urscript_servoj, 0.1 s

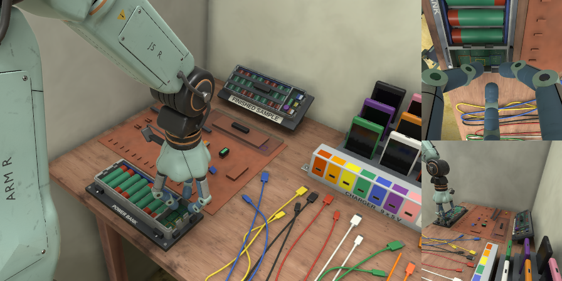R joints 37 0 131 11 39 32, 252 -196 62, 1 -1 -100, 23 -97 1, 22, tips 0 -20 147, 16 9 146, -17 9 146. Torso joints 150. Camera -254 -161 608, 78 -12 -62, -13 -99 4
servoj([0.6484, 0.0011, 2.2935, 0.1936, 0.6837, 0.5520])
rq_move(216)
set_thumb([0.000, -0.020, 0.147])
set_index([0.016, 0.009, 0.146])
set_middle([-0.017, 0.009, 0.146])
set_torso([0.150])

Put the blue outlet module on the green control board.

servoj([0.6368, 0.1011, 2.1538, 0.1754, 0.7318, 0.5823])
rq_move(203)
set_thumb([0.000, -0.022, 0.147])
set_index([0.019, 0.011, 0.147])
set_middle([-0.019, 0.011, 0.147])
